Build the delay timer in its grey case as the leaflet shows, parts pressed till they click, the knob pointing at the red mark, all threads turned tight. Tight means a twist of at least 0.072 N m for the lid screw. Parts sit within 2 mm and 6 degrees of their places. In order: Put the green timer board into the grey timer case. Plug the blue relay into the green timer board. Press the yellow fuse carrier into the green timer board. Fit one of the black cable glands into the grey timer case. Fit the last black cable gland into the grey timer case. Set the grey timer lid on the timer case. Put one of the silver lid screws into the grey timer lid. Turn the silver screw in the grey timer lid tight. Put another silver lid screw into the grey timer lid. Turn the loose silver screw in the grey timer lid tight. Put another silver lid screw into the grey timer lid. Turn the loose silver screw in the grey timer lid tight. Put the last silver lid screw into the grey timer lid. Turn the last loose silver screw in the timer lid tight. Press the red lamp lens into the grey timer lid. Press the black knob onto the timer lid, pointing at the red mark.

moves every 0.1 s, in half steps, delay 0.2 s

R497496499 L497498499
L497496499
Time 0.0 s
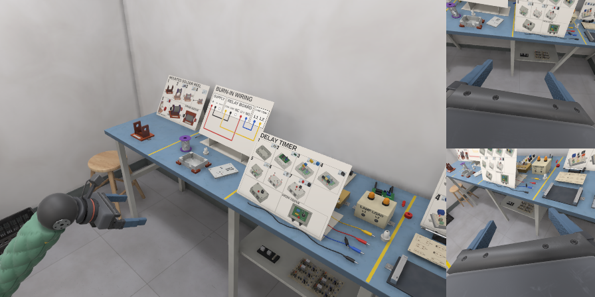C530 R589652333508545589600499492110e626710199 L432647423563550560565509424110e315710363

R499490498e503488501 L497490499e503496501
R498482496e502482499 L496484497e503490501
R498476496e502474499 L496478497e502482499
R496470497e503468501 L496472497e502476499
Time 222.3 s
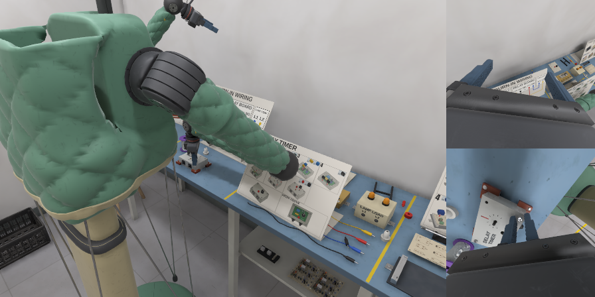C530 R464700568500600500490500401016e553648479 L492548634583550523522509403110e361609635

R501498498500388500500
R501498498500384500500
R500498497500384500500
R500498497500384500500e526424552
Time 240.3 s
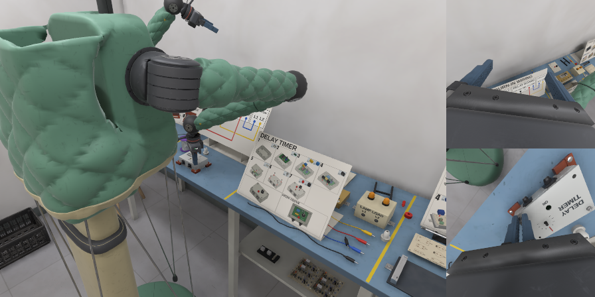C530 R464700568501600501491499600008e565590517 L492548634583550523522509403110e361609635

R497500495500616503500
R497500495502618501500e501574456
R497500495499616502500
R497500495499616502500
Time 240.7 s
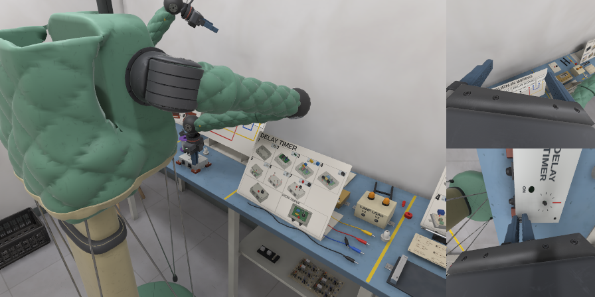C530 R464700568500600500568499573008e567604508 L492548634583550523522509403110e361609635

R497498495499616502500
R497500495502618501500e487570457
R497500495502616501500
R497498495499618502500
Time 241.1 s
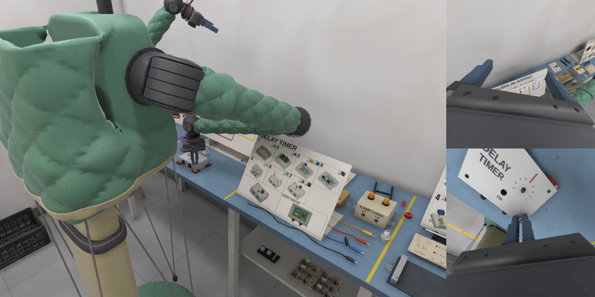C530 R464700568500600500600500499008e565619498 L492548634583550523522509403110e361610635

R497500495499616502500
R497500495500614503500
R498500493502614501500e469568457
R498500493500616500500
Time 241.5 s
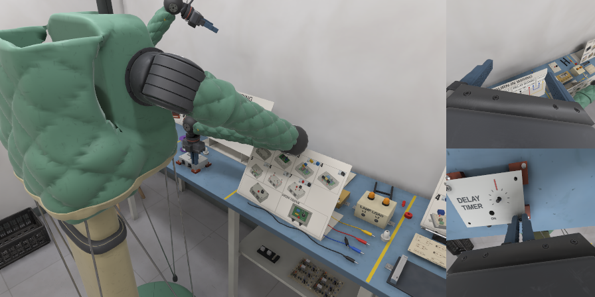C530 R464700568500600500566500425008e561634488 L492548634583550523522509403110e361610635

R498500493499602502510
R497500495499526502508
R497500495499440502500
R501500498499396502500e534430549
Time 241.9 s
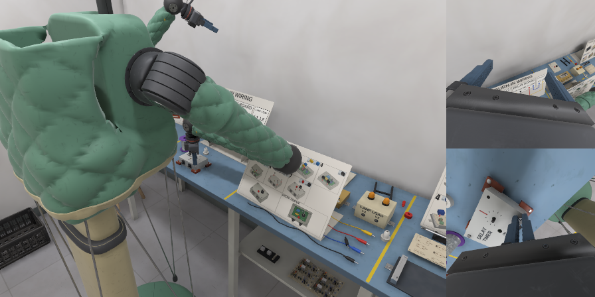C530 R464700568500600501499501400017e555644482 L492548634583550523522509403110e361610635

R503498500500386500500
R504498498500384500500
R503498497500386500500
R503498497500384500500e519426551
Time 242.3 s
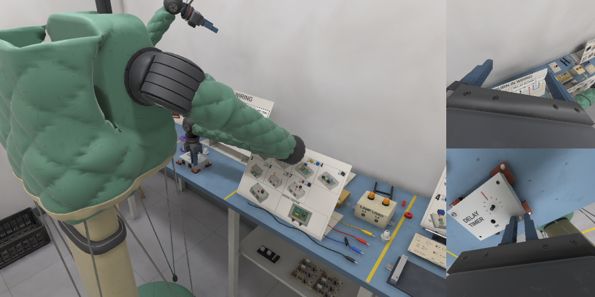C530 R463700568500600500566500425016e562630491 L492548634583550523522509403110e361610635

R501498498500384500500
R501498498500386500500
R500498497500386500500
R500498497500384500500e506428548
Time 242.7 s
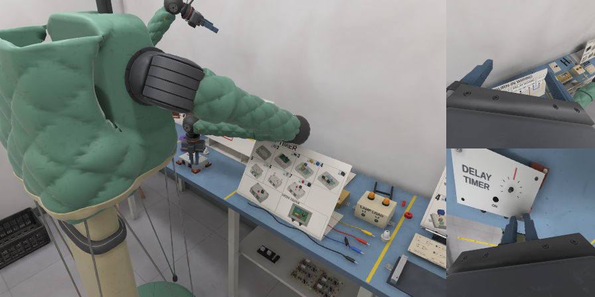C530 R464700568500600500600500499016e566615501 L492548634583550523522509403110e361609635

R500498497500388500500
R500498497500386500500
R501498496500386500500
R500498497500386500500e489434546
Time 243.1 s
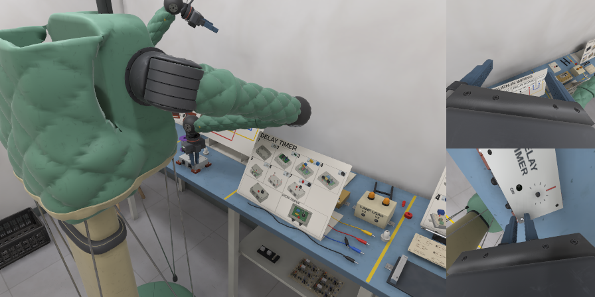C530 R464700568500600500567500574016e566601510 L492548634583550523522509403110e361610635

R500498497500384500500
R501498498500386500500
R501498498500386500500
R503498497498386499500e474438544
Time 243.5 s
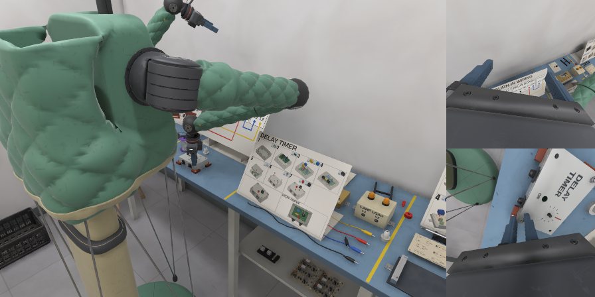C530 R464700568500600500490500599016e564587519 L492548634583550523522509403110e361610635

R500498497498386499500
R501498498500386500500
R500498497500386500500e468446539
R498498496500384500500
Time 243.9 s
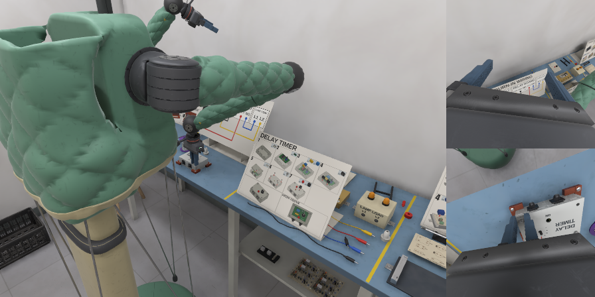C530 R464700568500600500420500560015e559573527 L492548634583550523522509403110e361609635

R500498497500386500500
R500498497500384500500e457444540
R500498497500386500500
R500498497500384500500
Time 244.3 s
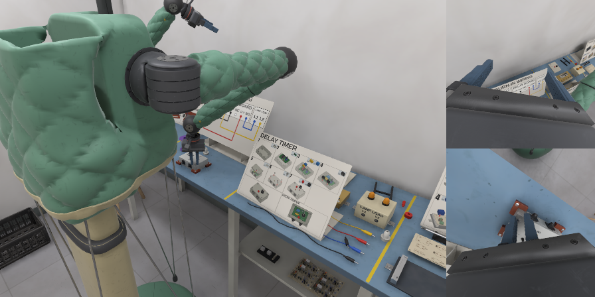C530 R464700568500600500402500480016e552561535 L492548634583550523522509403110e361609635

R500498497500392500500
R500498497500434500500
R500498497500474500500
R500498497
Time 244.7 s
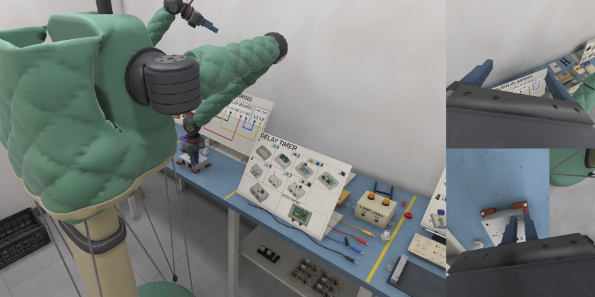C530 R464700568500600500445500417016e545552541 L492548634583550523522509403110e362610635

R500498497500500500484
hold
hold
hold
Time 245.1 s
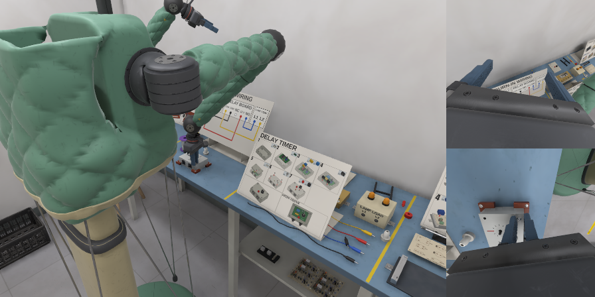C530 R464700568500600500449500414011e544551541 L492548634583550523522509403110e362609635

hold
hold
R497500495500548500500
R497500495500594500500
R498500493500612500500
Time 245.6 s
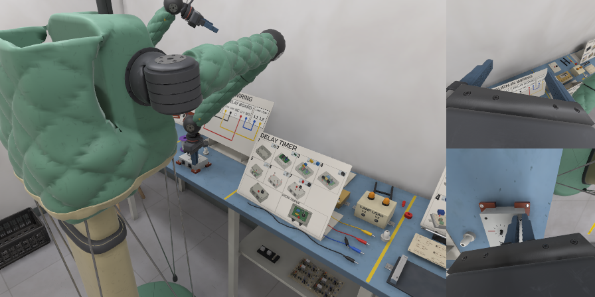C530 R464700568500600500446500416008e546553540 L492548634583550523522509403110e362609635

R498500493500614503500e540560466
R497500495500616503500
R497500495499616502500
R497500495499614502500
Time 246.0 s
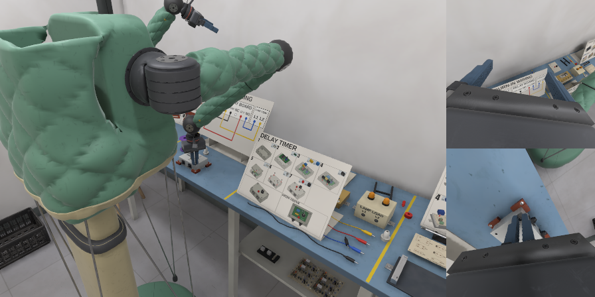C530 R464700568500600501402501481008e554564533 L492548634583550523522509403110e361609635

R495500493500616503500e530564463
R495500493500618503500
R495500493500618503500
R495500493500616503500
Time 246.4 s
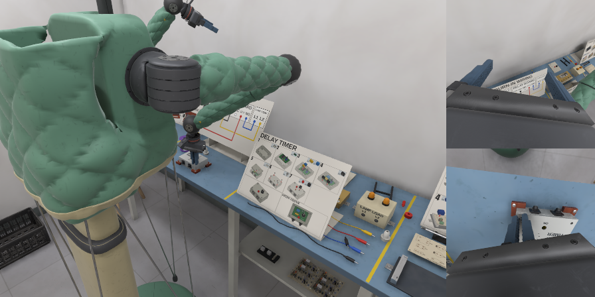C530 R464700568501600501420500560008e560576526 L492548634583550523522509403110e361609635

R495500493499616502500e517572459
R497500495499616502500e514568459
R495500493500616503500
R497500495500618503500
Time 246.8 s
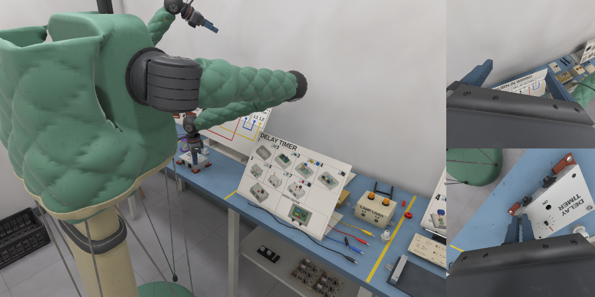C530 R464700568501600500490500600008e565589517 L492548634583550523522509403110e361609635

R497500495500616503500e506572457
R497500495499618502500
R497500495499616502500
R497500495500618503500e496574454
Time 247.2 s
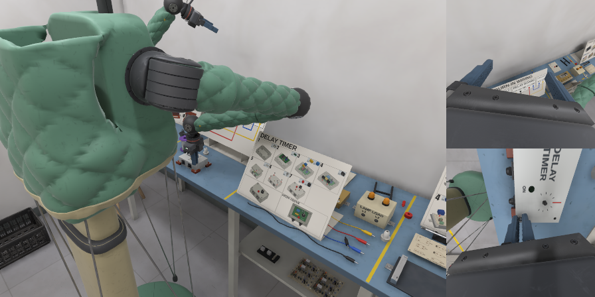C530 R464700568501600501567499574008e567604508 L492548634583550523522509403110e361610635

R497500495502618501500
R497498495500616500500
R497500495499618502500e484574454
R497500495500616503500
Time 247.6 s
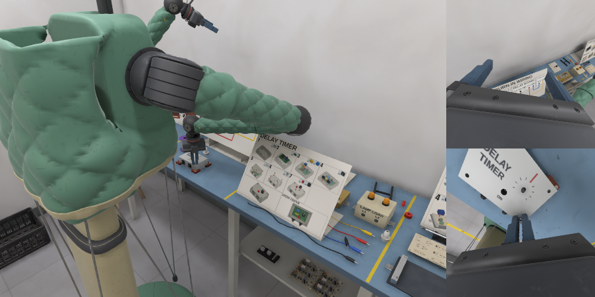C530 R464700568501600500600499499008e565618499 L492548634583550523522509403110e361609635

R500500494502616501500
R500500494499616502500e473572455
R498500496499616502500
R497498495500616500500
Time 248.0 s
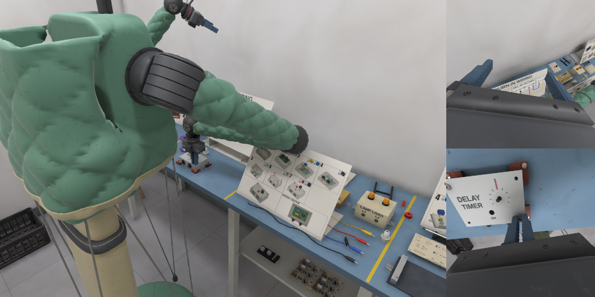C530 R464700568500600501566500425008e561633489 L492548634583550523522509403110e361610635

R498498493500602500510
R498500493499526502508e490514494
R498500496499440502500
R501500498500396500500
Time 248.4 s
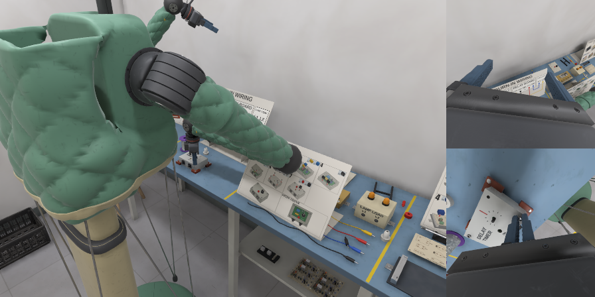C530 R464700568500600500500500400015e556643482 L492548634583550523522509403110e361610635

R501498498500388500500
R501498498500386500500e527426551
R501498498500386500500
R503498497500386500500
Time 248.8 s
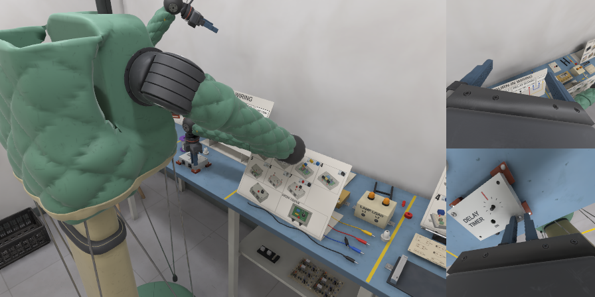C530 R463700568500600500567500426016e562629491 L492548634583550523522509403110e361610635

R503498497500384500500
R503498497500386500500e512426550
R500498497500386500500
R501498498500388500500
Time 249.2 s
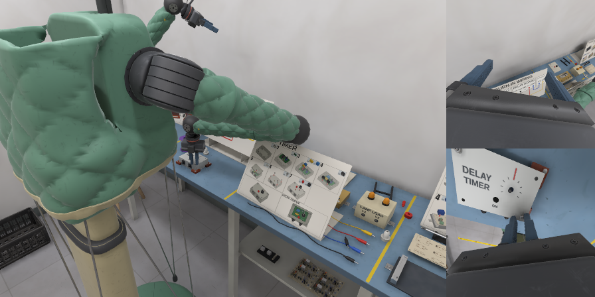C530 R464700568500600500600500501016e566614501 L492548634583550523522509403110e361610635

R500498497500386500500
R500498497500386500500
R500498497500386500500e492434546
R500498497500386500500
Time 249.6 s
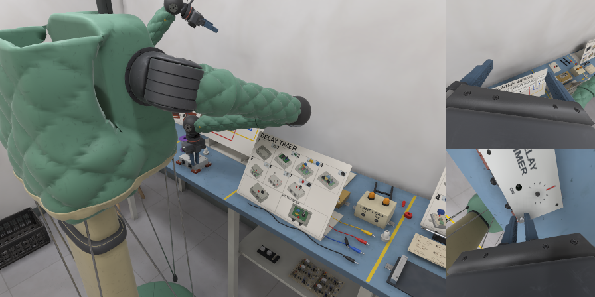C530 R464700568500600500567500574016e567600510 L492548634583550523522509403110e361610635

R501498498500382500500
R501498498500386500500
R501498498500388500500e477438544
R501498496500388500500
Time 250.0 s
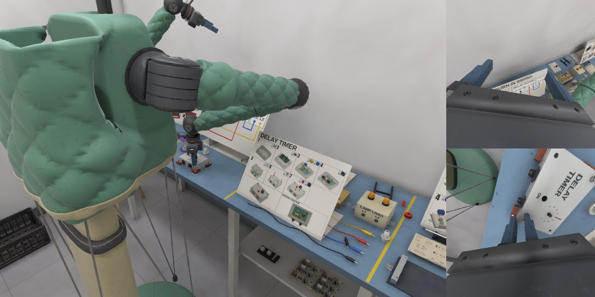C530 R464700568500600500489500599016e564586519 L492548634583550523522509403110e361609635

R501498498501384498500
R500498497500384500500
R500498497498388499500e467446540
R500498497500386500500
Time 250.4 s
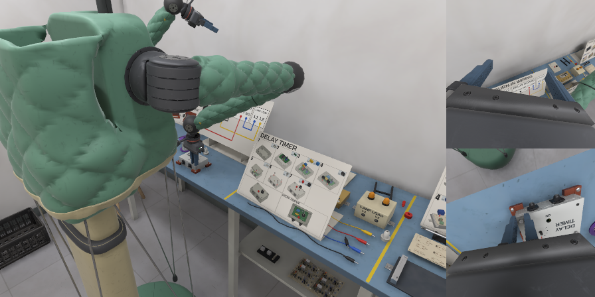C530 R464700568500600500419500559016e559573528 L492548634583550523522509403110e361609635

R500498497500384500500e459444541
R500498497500384500500
R500498497500384500500
R500500497500386500500
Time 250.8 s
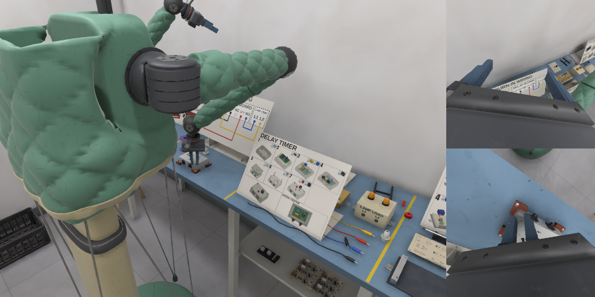C530 R464700568500600500402500480016e552560536 L492548634583550523522509403110e361609635

R500498497500394500500
R498498499500432500484
hold
R497500495500496500500e493504505
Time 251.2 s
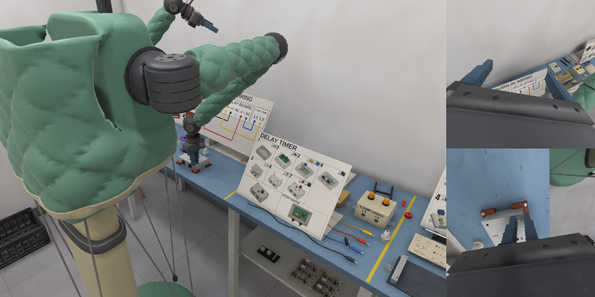C530 R464700568500600500445500416016e544551541 L492548634583550523522509403110e361609635

Re493504505
hold
hold
hold
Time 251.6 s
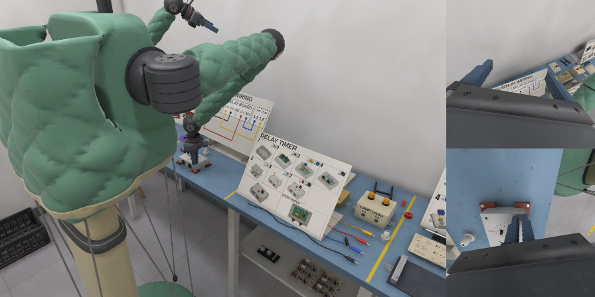C530 R464700568501600500449500414008e543550542 L492548634583550523522509403110e361609635

hold
R497500495499548502500
R497500495500594503500
R497500495500614503500
R498500493500614503500
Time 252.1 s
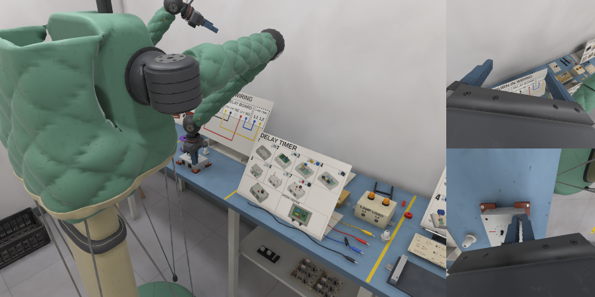C530 R464700568501600500431501427008e547555539 L492548634583550523522509403110e361609635

R497500495499618502500e538562466
R495498493499618502500
R495498493499616502500
R497500495502618501500
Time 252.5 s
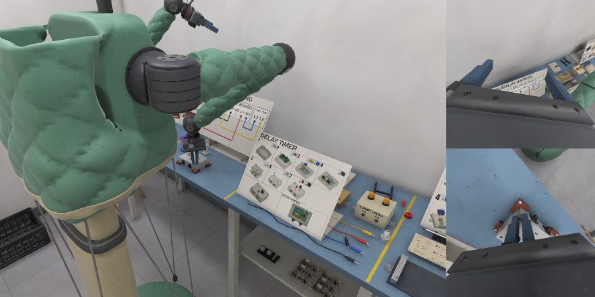C530 R464700568501600500400501501008e555566532 L492548634583550523522509403110e361609635

R497500495500616503500e529564461
R497500495500618503500
R497500495499620502500
R497498495499618502500
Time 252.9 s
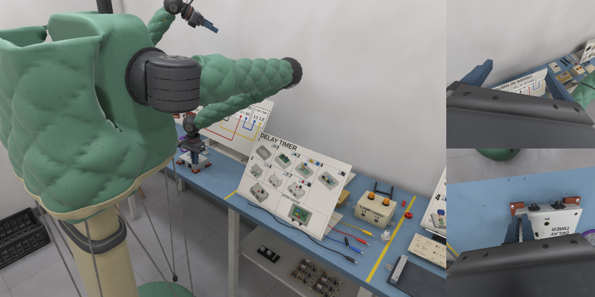C530 R464700568500600500434500575008e562579524 L492548634583550523522509403110e361609635

R497500495500616503500
R497500495502618501500e514572457
R498498493500616500500
R497498495499618502500
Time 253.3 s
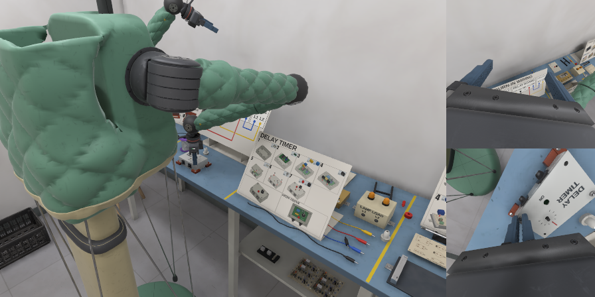C530 R464700568500600500512500599008e565593515 L492548634583550523522509403110e361609635

R498500493500616503500e503572454
R498500493500618503500
R498498493499616502500
R497498495499616502500
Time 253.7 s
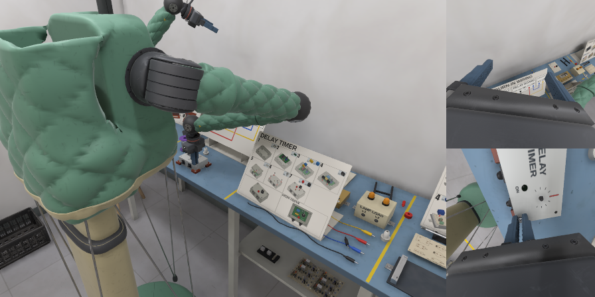C530 R464700568501600501582499558008e567607506 L492548634583550523522509403110e361609635

R497500495499616502500e487572457
R498500493500620503500
R498500493500616500500
R498498493500616500500e476570458
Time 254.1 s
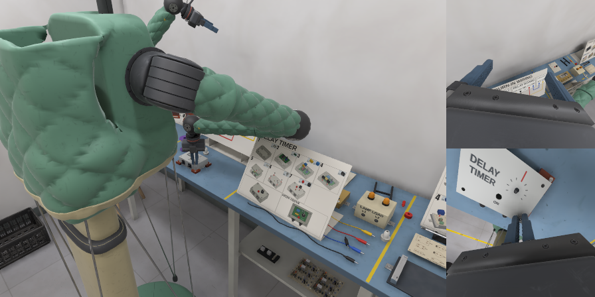C530 R464700568500600500597500478008e565622496 L492548634583550523522509403110e361609635

R497500495499618502500
R498500496500618503500
R500498494502618501500e464572453
R501498496500602500510
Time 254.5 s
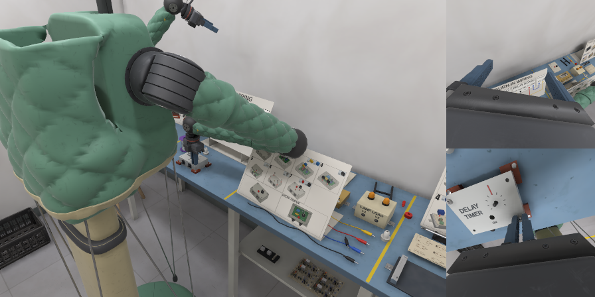C530 R464700568500600500549500413008e559637486 L492548634583550523522509403110e361609635

R501500496498526499508
R501500496498446499500
R503498497500402500500e533436545
R501498496499392502500
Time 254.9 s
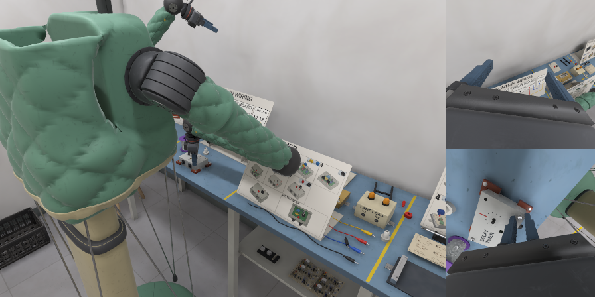C530 R463700568500600500511500401018e557640484 L492547634583550523522509403110e361609635

R501498496500390500500
R503498497500388500500
R501498498500392500500e517430550
R501498498500392500500
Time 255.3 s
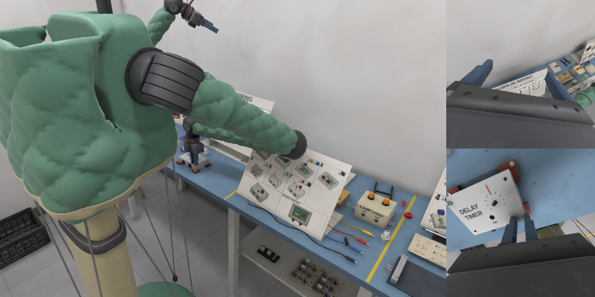C530 R464700568500600500579500438016e563626493 L492548634583550523522509403110e361610635

R501498498500388500500
R500498497500392500500
R500498497500392500500e503434545
R500498494500392500500
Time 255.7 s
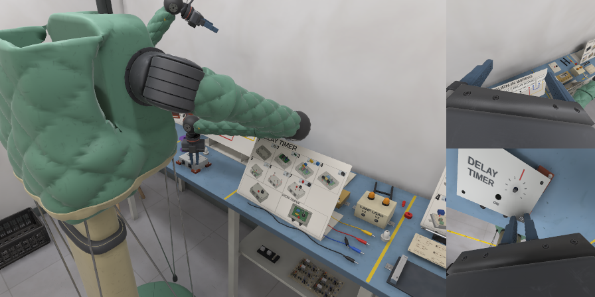C530 R464700568500600500599500514016e566612503 L492548634583550523522509403110e361610635

R501498496500388500500
R501498496500392500500
R501498498500390500500e490436545
R498498499500396500500
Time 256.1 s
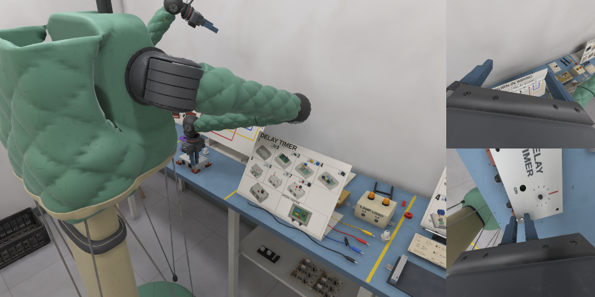C530 R464700568500600500560500580016e566598511 L492548634583550523522509403110e361609635

R498498499500436500484
hold
R501498498500496500500
hold
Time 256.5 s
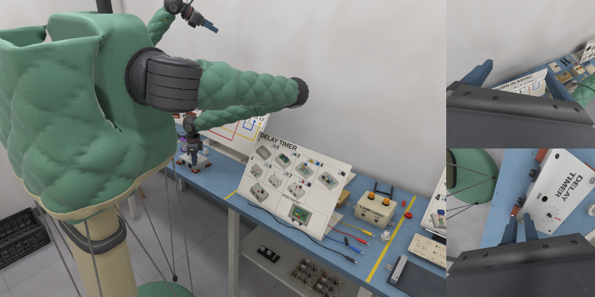C530 R464700568500600500505500600016e565590517 L492548634583550523522509403110e361609635

hold
hold
hold
hold
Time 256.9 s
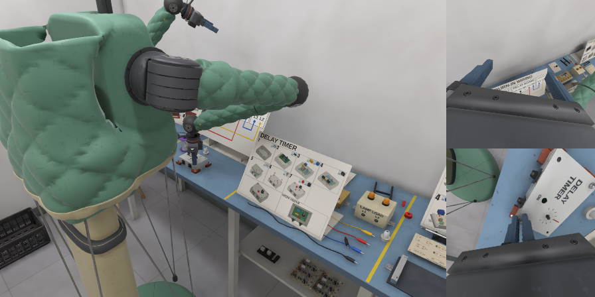C530 R464700568500600500504500600008e565590517 L492548634583550523522509403110e361609635

R501498496500546500500
R501498496500590500500e505554470
R501498493500612500500
R501498493500612500500
R498498493500614500500e499568462
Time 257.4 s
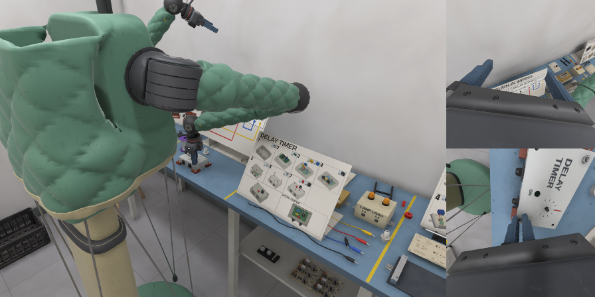C530 R464700568500600501551500586008e566598512 L492548634583550523522509403110e361609635

R498500493499612502500
R497500495499612502500
R497500495499614502500
R497500495499612502500e485568460
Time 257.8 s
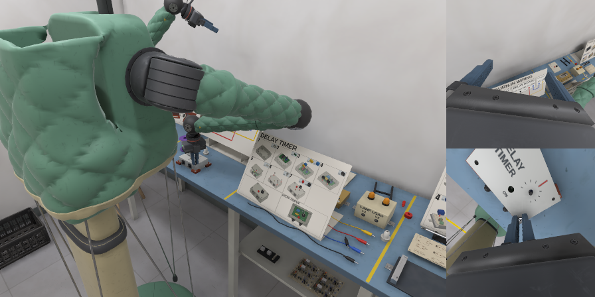C530 R464700568500600500598500522008e567612503 L492548634583550523522509403110e361609635

R497500495500612500500
R495500496500612500500
R497498497502612501500
R500498497502614501500e475570456
